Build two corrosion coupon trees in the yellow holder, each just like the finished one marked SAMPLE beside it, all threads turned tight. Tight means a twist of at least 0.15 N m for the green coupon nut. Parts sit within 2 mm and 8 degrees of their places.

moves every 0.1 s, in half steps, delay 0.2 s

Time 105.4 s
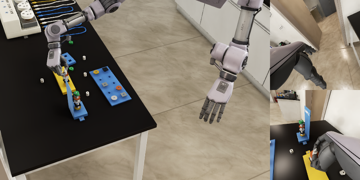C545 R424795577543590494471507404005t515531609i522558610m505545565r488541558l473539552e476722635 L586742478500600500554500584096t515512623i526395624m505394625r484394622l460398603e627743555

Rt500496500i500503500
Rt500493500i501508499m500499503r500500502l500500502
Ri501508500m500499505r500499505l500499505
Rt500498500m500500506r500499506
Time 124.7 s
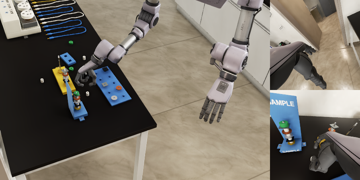C545 R453808565508590457401511504015t516526608i523567610m505543574r489540566l473538560e529748643 L587742478500600500554500584096t515512623i526395624m505394625r484394622l460398603e627743555

R501522502
R498510501
hold
hold
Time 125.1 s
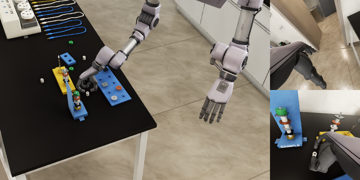C545 R453815565508590457401511504015t516526608i523567610m505543574r489540566l473538560e529748641 L586742478500600500554500584096t515512623i526395624m505394625r484394622l460398603e627743555

R500500500
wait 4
R500514500
R500526500t500502500i500498500
R500526500t500506500i500495500
R501520502t500505500i499492500
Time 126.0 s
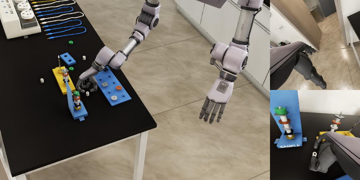C545 R453817565508590457401511504015t516526608i523567610m505543574r489540566l473538560e528748640 L586742478500600500554500584096t515512623i526395624m505394625r484394622l460398603e627743555

R501510502t500507500i500495500
Rt500506500i500495500
Rt500501500i500496500
Rt500495500i500499500
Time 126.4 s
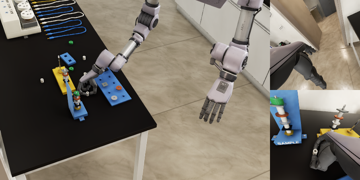C545 R453820565508590457401511504005t516532609i522560610m505543574r489540566l473538560e528748639 L586742478500600500554500584096t515512623i526395624m505394625r484394622l460398603e627743555

Rt501498499i500498498r500500499l500500499
Rt501502498i500497498m500500497r500500497l500500497
Rt500505498i499495498
Rm500500497r500500497
